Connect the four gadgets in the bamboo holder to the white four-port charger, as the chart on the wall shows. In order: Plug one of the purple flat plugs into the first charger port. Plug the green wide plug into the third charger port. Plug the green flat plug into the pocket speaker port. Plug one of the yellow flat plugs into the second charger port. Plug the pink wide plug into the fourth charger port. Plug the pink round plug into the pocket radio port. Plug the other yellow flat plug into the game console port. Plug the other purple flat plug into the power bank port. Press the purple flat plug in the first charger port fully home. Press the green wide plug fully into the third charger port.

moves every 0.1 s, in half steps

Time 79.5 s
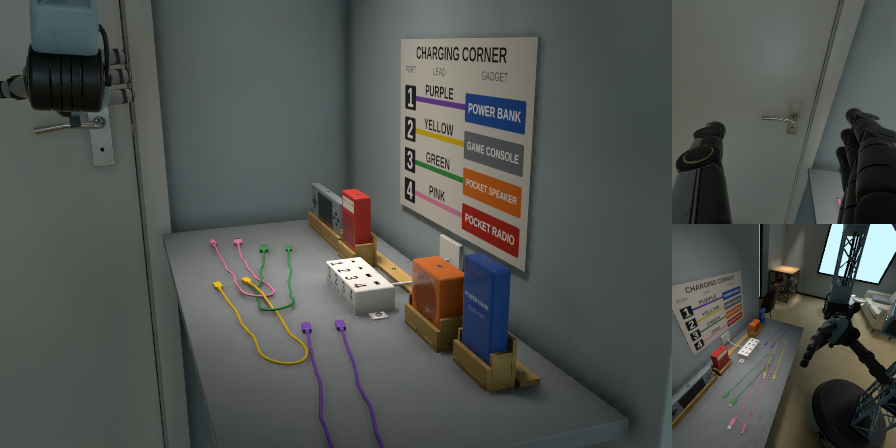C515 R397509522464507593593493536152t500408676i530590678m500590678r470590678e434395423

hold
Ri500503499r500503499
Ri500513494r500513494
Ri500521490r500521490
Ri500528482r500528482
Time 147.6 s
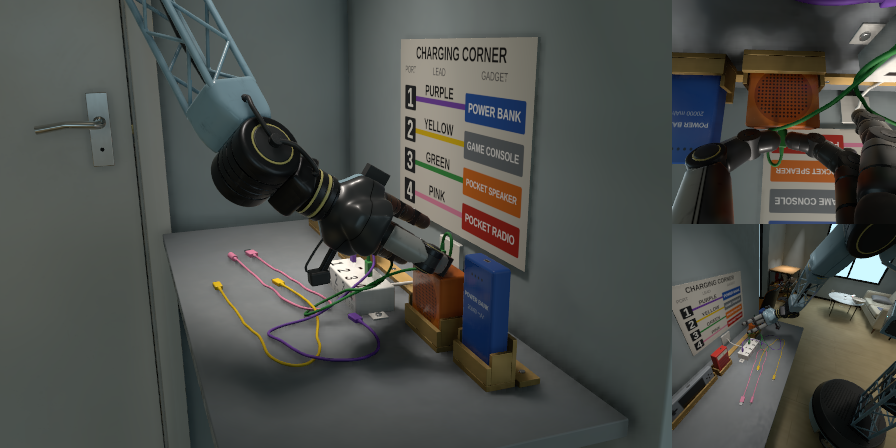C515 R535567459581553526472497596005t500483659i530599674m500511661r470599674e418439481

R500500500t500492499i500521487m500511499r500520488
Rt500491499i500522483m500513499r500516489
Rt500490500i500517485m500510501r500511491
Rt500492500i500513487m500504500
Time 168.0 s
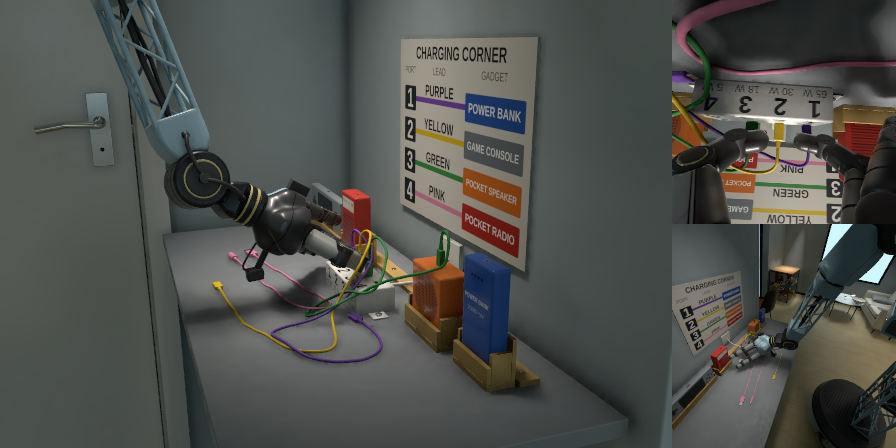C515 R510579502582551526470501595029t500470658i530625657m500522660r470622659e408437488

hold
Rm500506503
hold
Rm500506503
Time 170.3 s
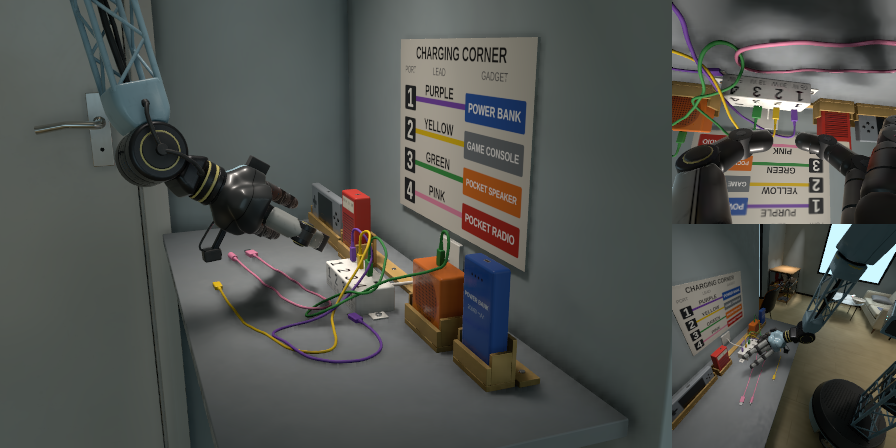C515 R493568497576554535457501590026t500475658i530625657m500524661r470623659e404421484

R464462516498460511500
R466468525498460511500
R466476534498458511500
R470484541498458511500
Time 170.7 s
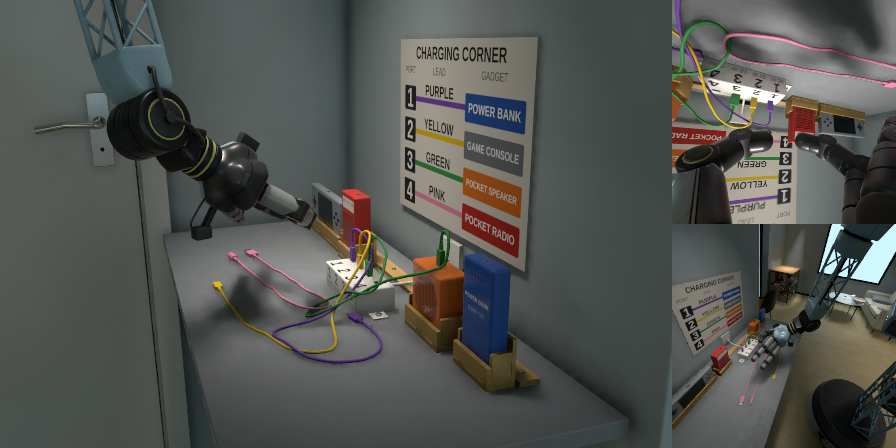C515 R485562502561560553435500576026t500475658i530625657m500524661r470623659e408410474

R473490546498458511500
R474494550498458509500
R474496552498458509500
R474498554498458509500
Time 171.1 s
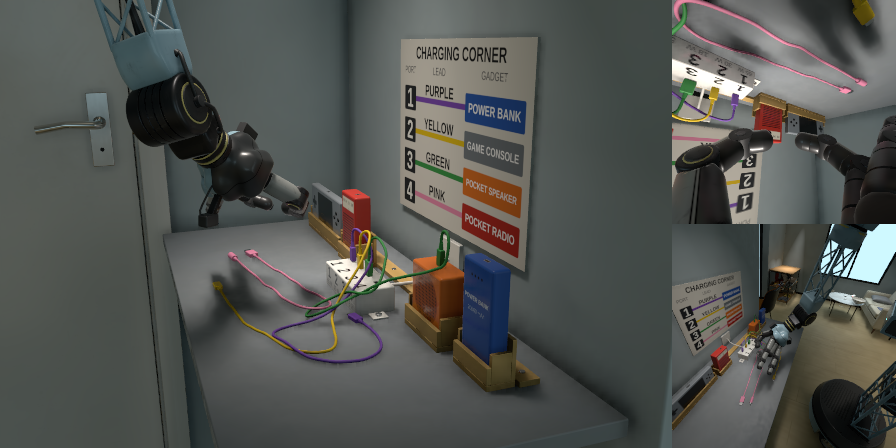C515 R479560512541564565417497555026t500475658i530625657m500524661r470623659e413407467

R475498556496458509500
R475498556495458507500
R473498559495458505500
R472498561495458503500
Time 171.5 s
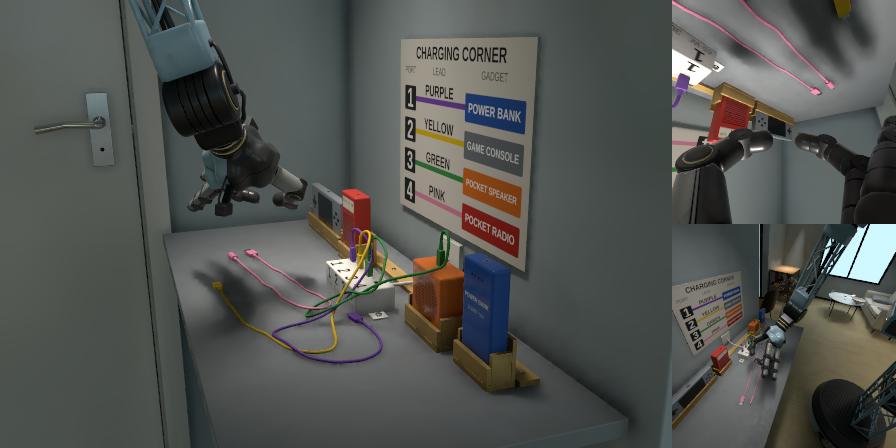C515 R473560524519567572405495530026t500475658i530625657m500524661r470623659e417407463

R472498563493458504500
R470498563493458504500
R472504561492460502500
R474510561490460502500
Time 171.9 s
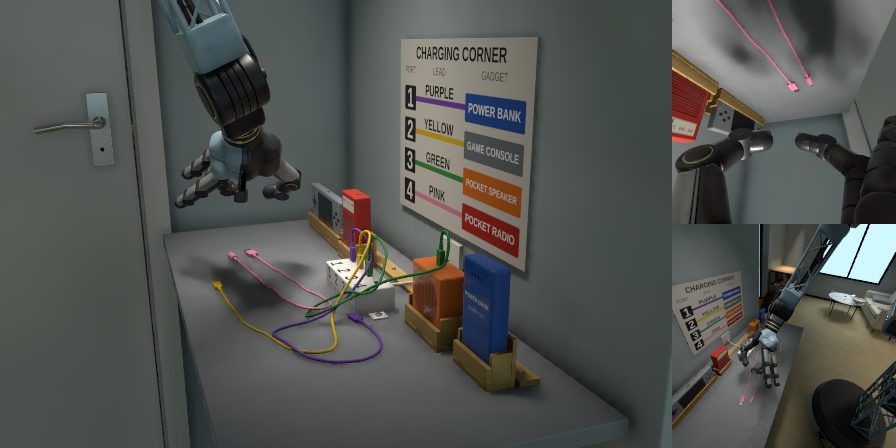C515 R467560536498571571400494502026t500475658i530625657m500524661r470623659e419409464

R475520558488460500500e490542541
R478532552488460500500e486552550
R482544541486462501500
R486552531484464501500
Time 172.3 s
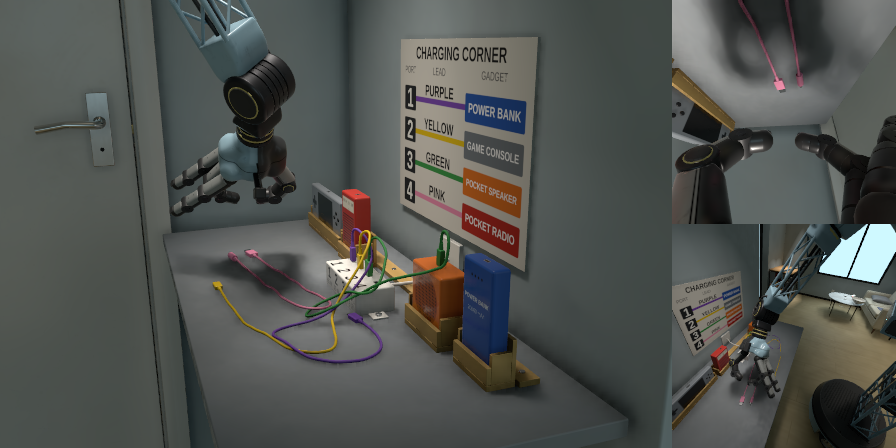C515 R462566546479577561403493476026t500475658i530625657m500524661r470623659e416419473

R494556520482464500500
R498558511481464498500
R499558506479466498500
R499560504479468498500
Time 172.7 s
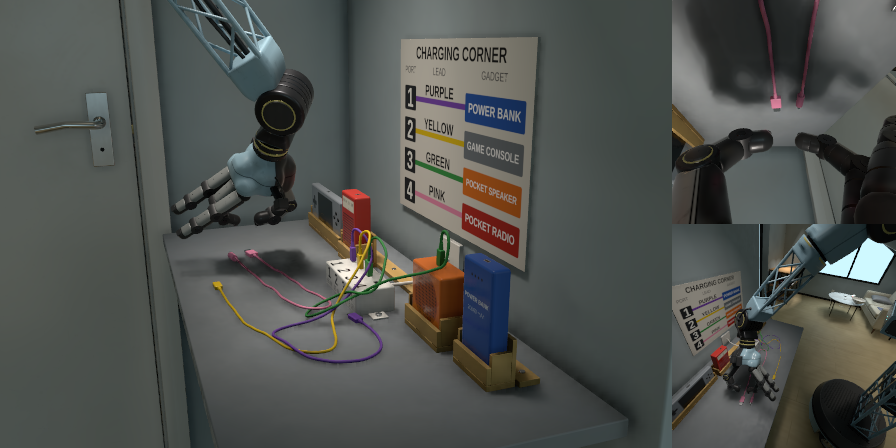C515 R461578549466584543412489454026t500475658i530625657m500524661r470623659e415435482

R499554504485476499500
R500546502490486500500
R502526500496494499500
R498510500
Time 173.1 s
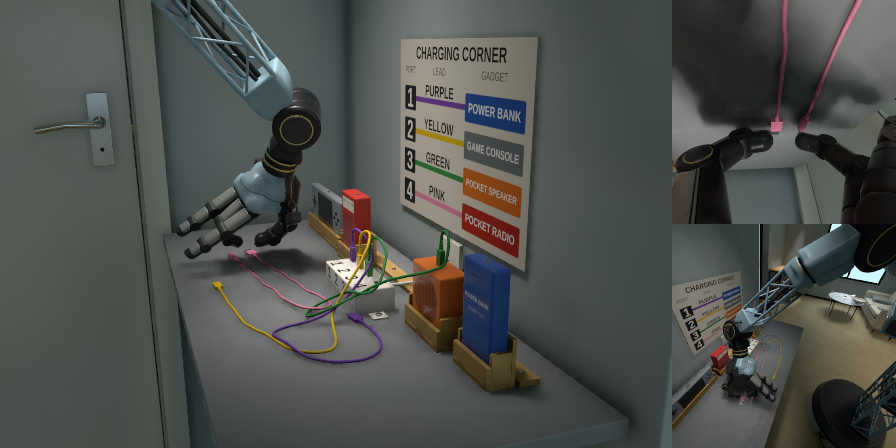C515 R461587549462587531419484444026t500475658i530625657m500524661r470623659e414447486

hold
hold
hold
R504506497
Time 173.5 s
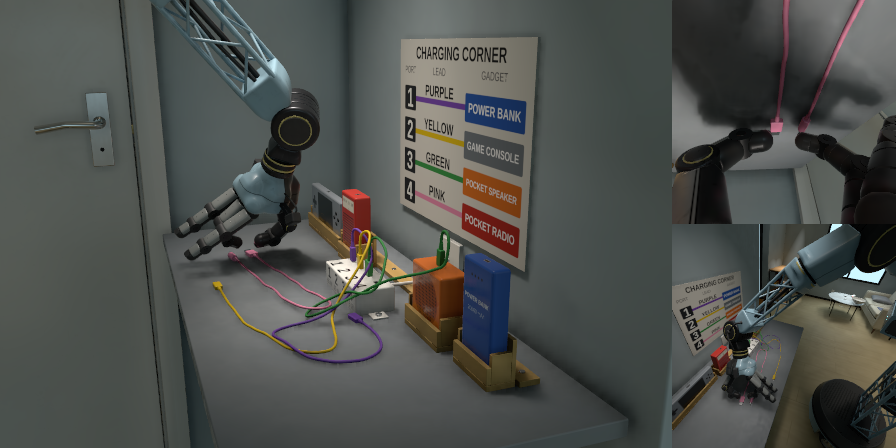C515 R461587549462587532418485444026t500475658i530625657m500524661r470623659e414447486

R507512496
R509518496
R508518498500502502500
R506518499
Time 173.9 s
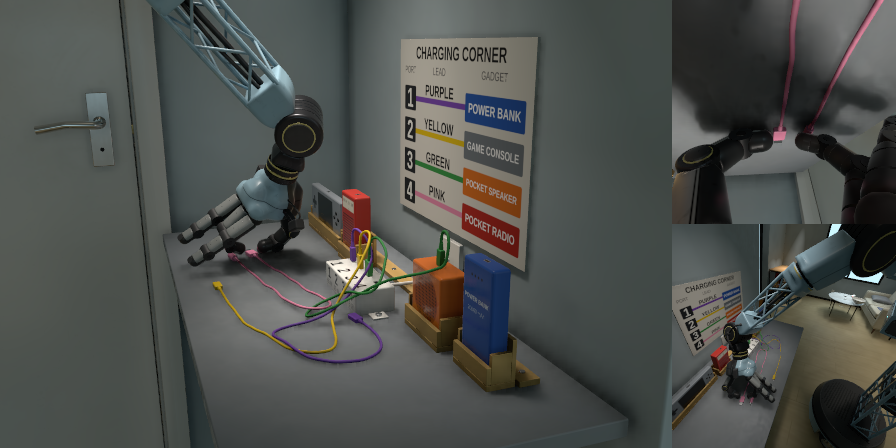C515 R463590549462587532418485444026t500475658i530625657m500524661r470623659e415450486

R504518497500500500500
R499518496
R499520496m500498499r500502498
Rt500501502m500494500
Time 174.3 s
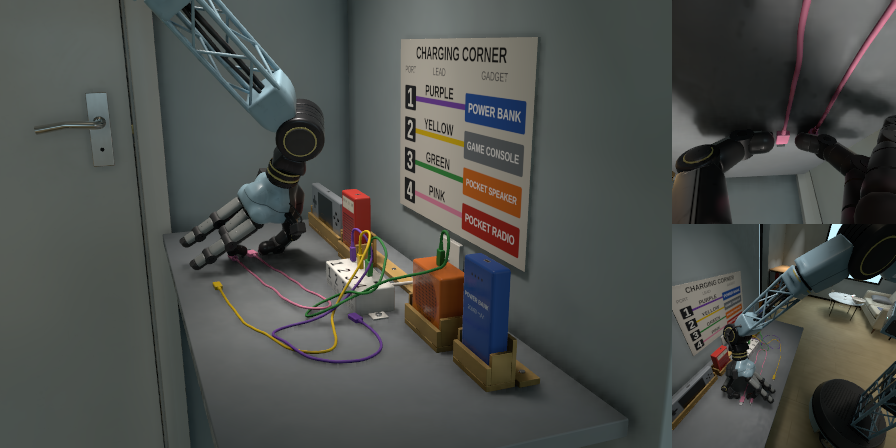C515 R463592549463587532418486444023t500477655i530625657m500523660r470623659e416452486

R497518495m500495500
Rt500501503m500495500
Rt500501503m500495500
Rt500501503m500495500
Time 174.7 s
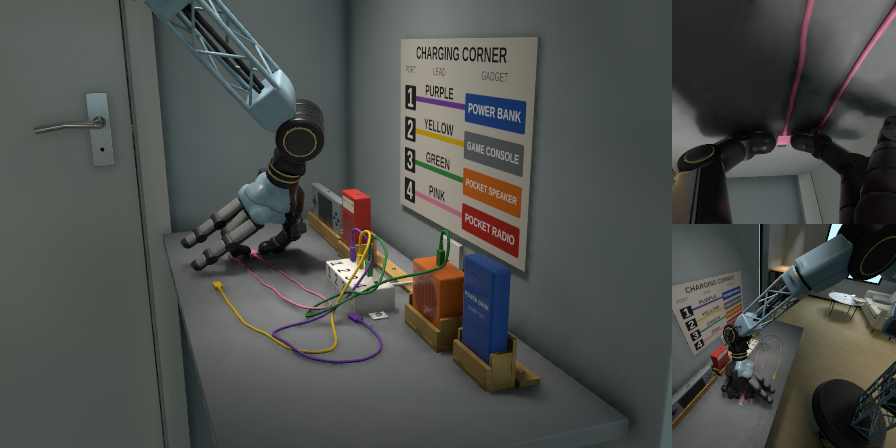C515 R464592549463587532418486444016t500478655i530625657m500517660r470622660e416452486

Rt500501503m500495500
Rt500502503m500495500
Rt500498502m500499499
Rt500499501i500497502m500496497r500500499
Rt500500501i500493506r500496503
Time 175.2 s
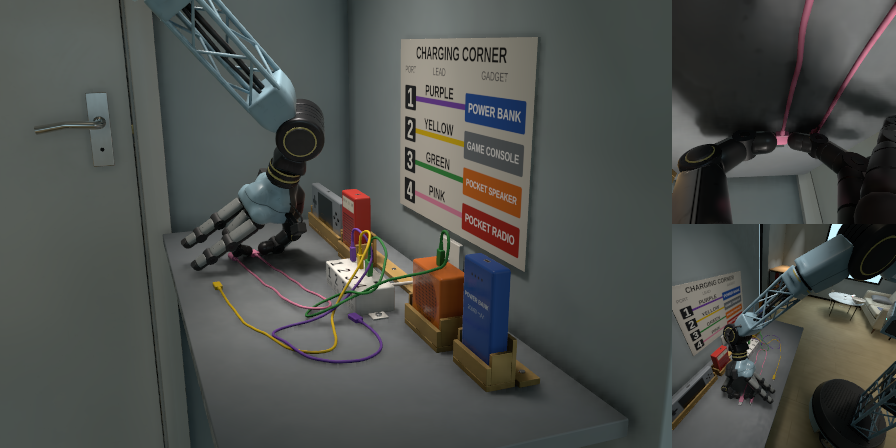C515 R464592549463587532418486444012t500479655i530624658m500514660r470621660e416452486

Ri500492507m500495498r500494505
R496516493t500501502i500492506r500495504
Ri500492506r500497502
Ri500494505
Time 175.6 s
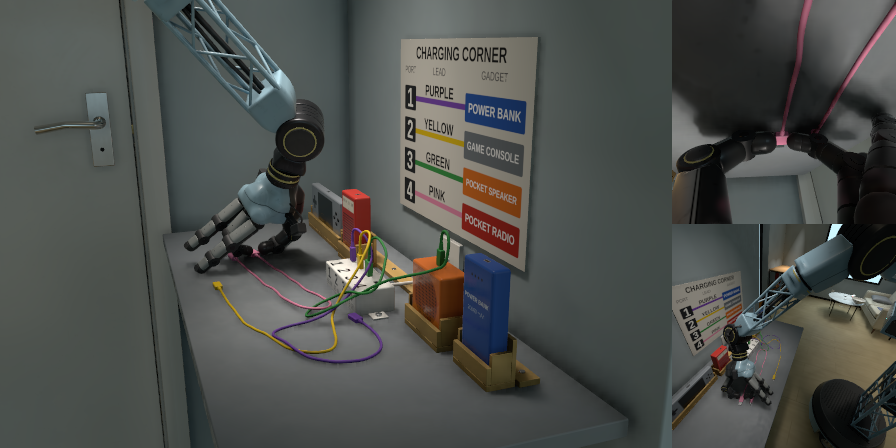C515 R463592549463587532418486444011t500479655i530615665m500513660r470612667e416452486

Ri500492505m500495498r500499501
Rt500502502
R496508493t500504500i500495503m500491495r500503498
R497498495t500507499i500492505m500487493r500501499
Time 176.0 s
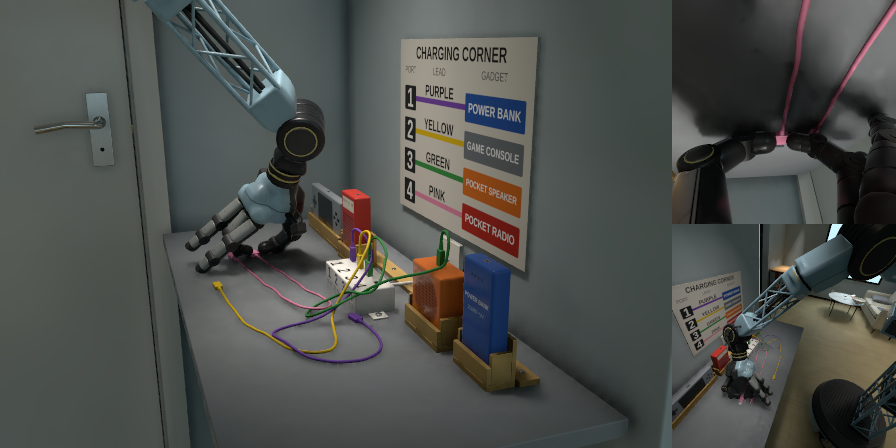C515 R463592549463587532418485444010t500479656i530612667m500513659r470611668e416452486

R497490496i500492505r500499501
R497484496t500509497i500492505r500498501
R500478498i500492505m500488494r500496502
R500474500t500506498i500492504m500492497r500496503
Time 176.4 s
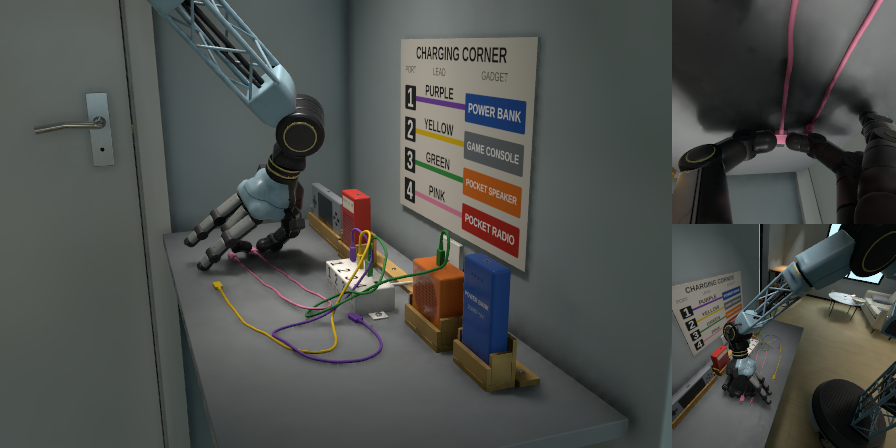C515 R463589548462587532418485445010t500479657i530603672m500512660r470608670e415449486

R500478502t500504498m500494497r500494503
Rr500494503
R500500498i500496501r500498501
Ri500497501m500494497r500496502
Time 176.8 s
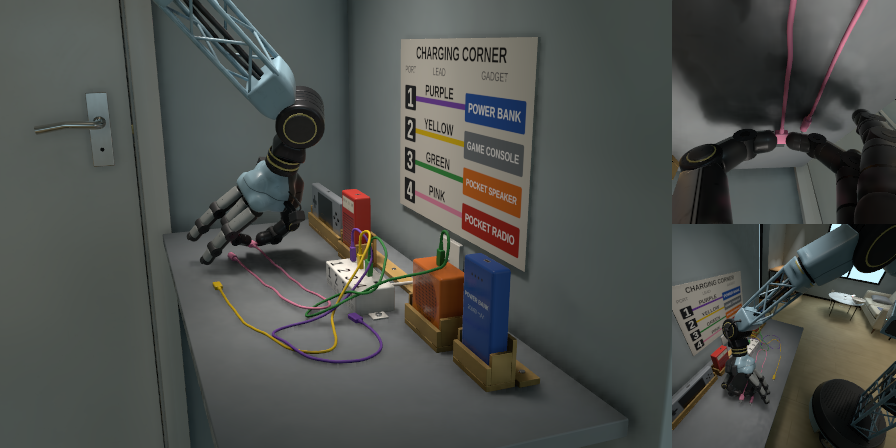C515 R463586549462587532418485444009t500479658i530597675m500512660r470602673e415447486

hold
R500490500
R500470500
R500444500r500497501
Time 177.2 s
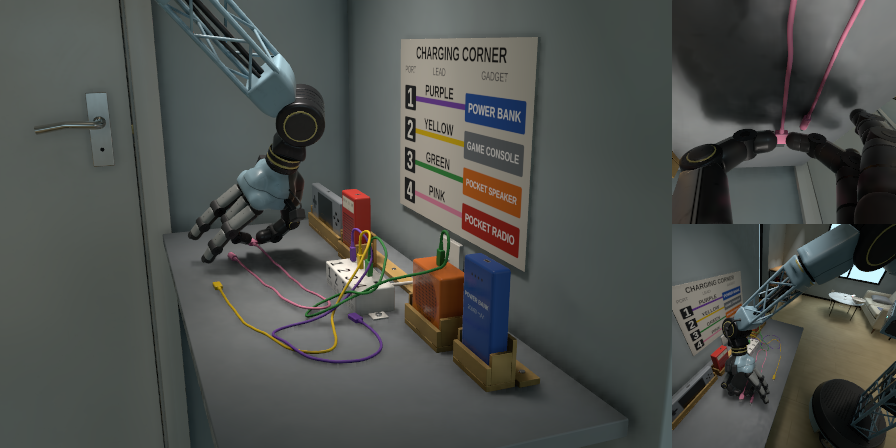C515 R463584549462587532418485444009t500479658i530594676m500512660r470599675e414446486

R500420498
R501404496499498496500
R504398489499492484500t500504498r500497501
R506406478498484472500t500505497m500492496r500498501
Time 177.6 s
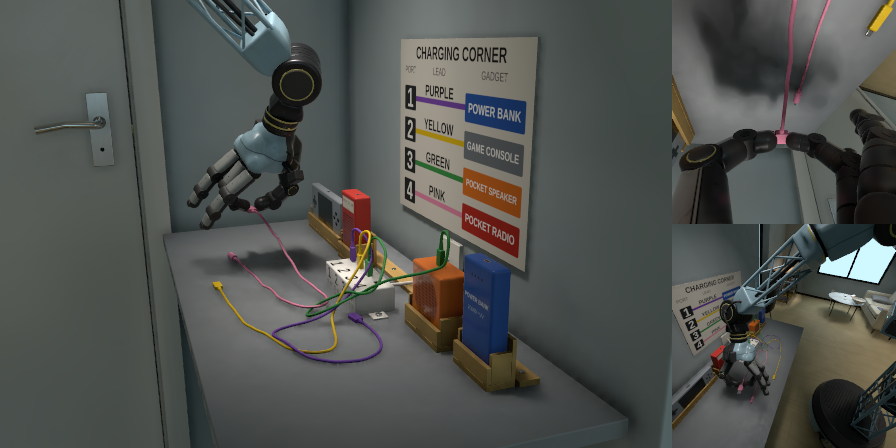C515 R464567548466589531419488443009t500480658i530594676m500512660r470596676e409431485

R509424465497480464500m500494497
R515446452492480463500m500492496
R519466445492480463500t500506496m500491495
R520480439490480463500t500507496m500490494
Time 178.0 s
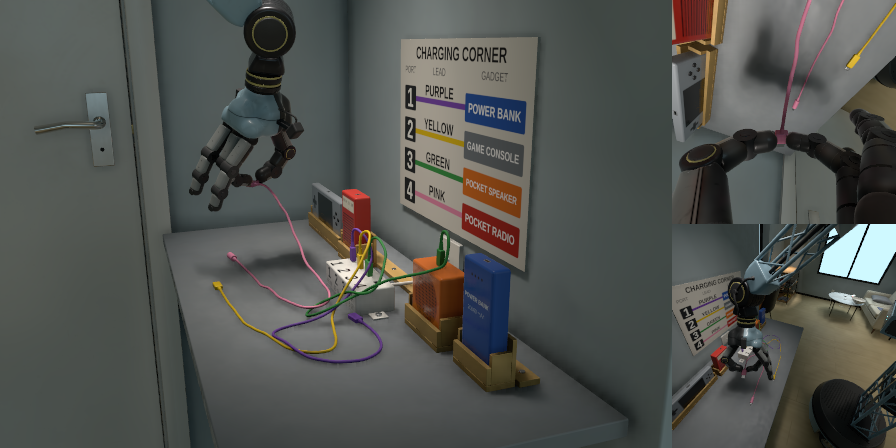C515 R466555539485595525426506433009t500480657i530594676m500512661r470595676e398414484

R522490436490480463500t500508496m500488494
R522496436488480464500t500509495m500487493
R520500439488482464500
R520502439488482464500
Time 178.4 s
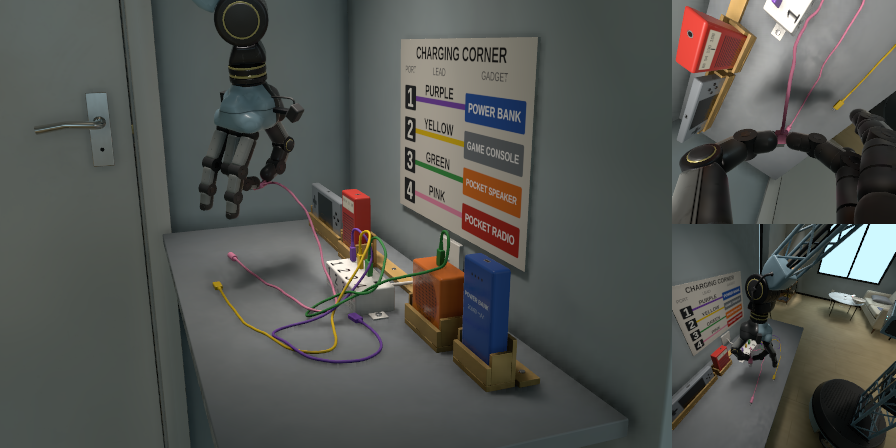C515 R471554527505598519439518423009t500480657i530594676m500513661r470595676e390405483

R520502437486480462500
R522502436486480462500
R522502436484482464500
R522502436484482464500
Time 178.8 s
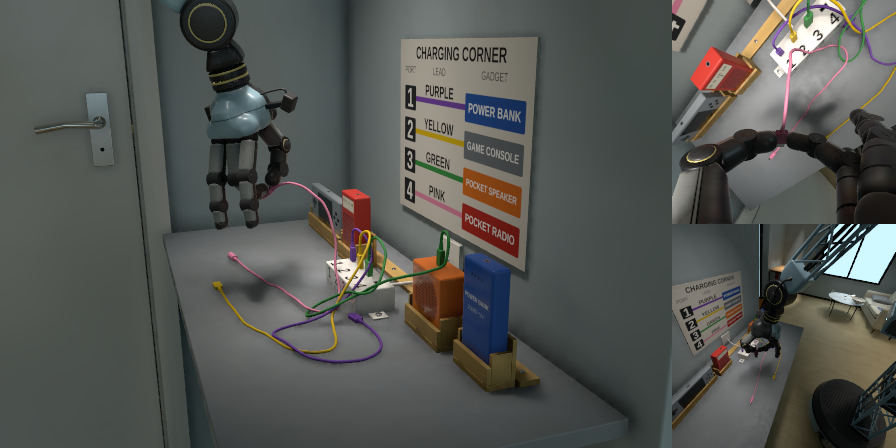C515 R476554515527595513456525414009t500480657i530594676m500513661r470595676e385400481

R522502436483482465500
R520502437483482465500
R520504439483482465500
R522504436483482465500
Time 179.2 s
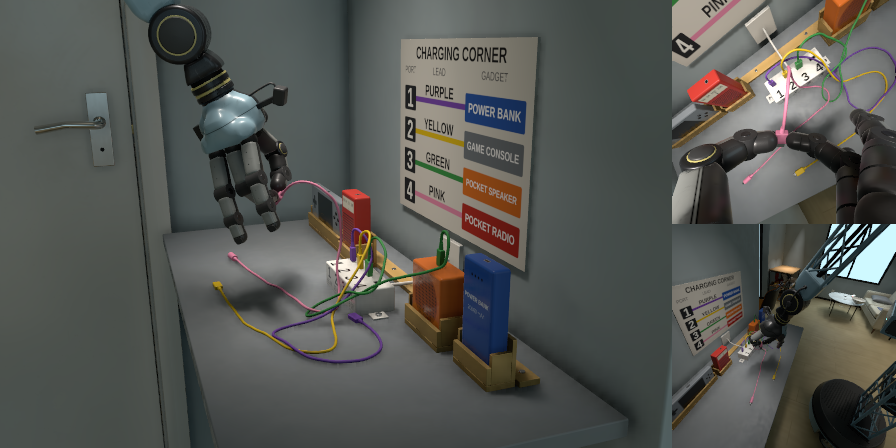C515 R480554502547588508473523406009t500480657i530594676m500513661r470595677e385397479

R521504434481482465500e507508503
R523504434481482465500e506518511
R522506438483482465500
R528508439483482465500
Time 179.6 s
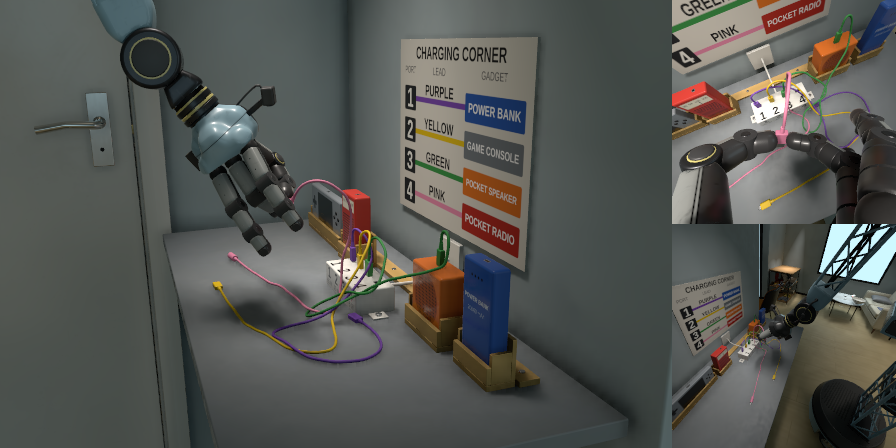C515 R485554490566575506491515402009t500480657i530594676m500513661r470595676e388399479

R535512442484480464500
R540516449484480464500
R551522459487478466500
R557528472489478466500
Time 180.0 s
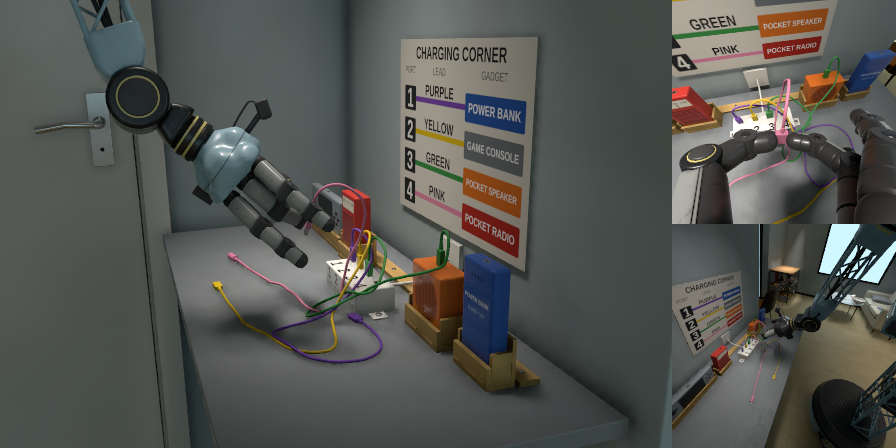C515 R494557480580559509508505400009t500480657i530594676m500513661r470595677e394409483

R565536487491476465500
R569542500494476469500
R574544513498482478500
R573542516500490488500
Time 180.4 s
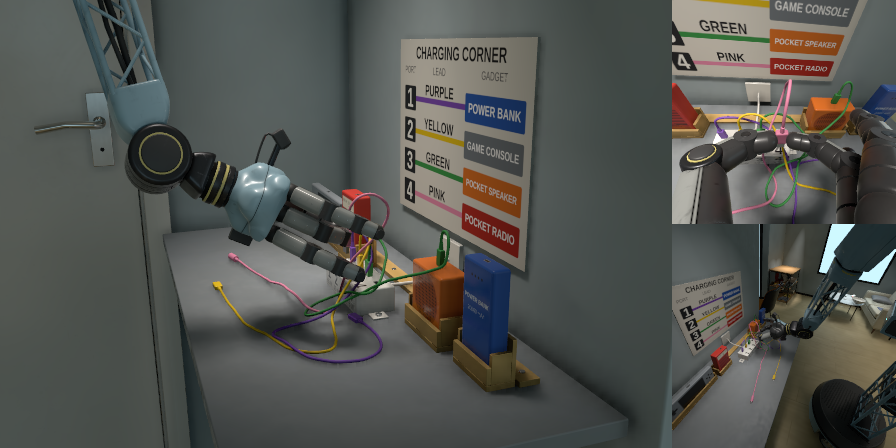C515 R507564479588543519523497403009t500480657i530594676m500513661r470595677e403429488

R559534518
R539524512
R520510506
R506504501t500507496m500490495r500499500
